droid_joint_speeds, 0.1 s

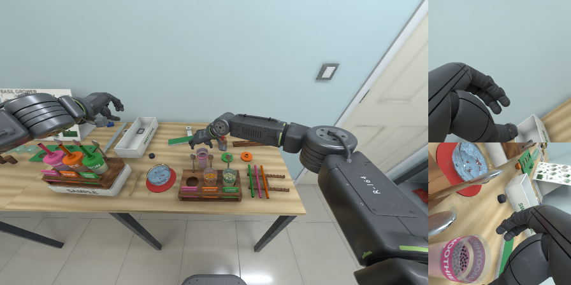R joints 85 16 -98 72 95 -38 -44, 608 59 133, 37 0 -93, 0 100 0, 72, tips 13 -3 104, 20 81 105, 5 82 106, -8 34 55, -18 33 50. L joints 122 81 -111 124 44 -50 63, 548 321 346, 52 -1 -86, -86 -1 -52, 20, tips 12 -23 105, 20 -56 105, 5 -56 105, -8 -34 56, -18 -33 50. Torso joints 774. Base. Head 0 43. Camera 137 2 600, 73 0 -68, 0 -100 0

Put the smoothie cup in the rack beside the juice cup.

[-0.18, -0.04, -0.03, -0.08, -0.10, 0.13, -0.04, 0.11, 0.000, 0.000, 0.000, 0.000, 0.000, 0.000, 0.000, 0.000, 0.000, 0.000, 0.000, 0.000, 0.000, 0.000, 0.000, 0.00, 0.00, 0.00, 0.00, 0.00, 0.00, 0.00, 0.74, 0.000, 0.000, 0.000, 0.000, 0.000, 0.000, 0.000, 0.000, 0.000, 0.000, 0.000, 0.000, 0.000, 0.000, 0.000, 0.000, 0.000, 0.000, 0.00, 0.00, 0.00]
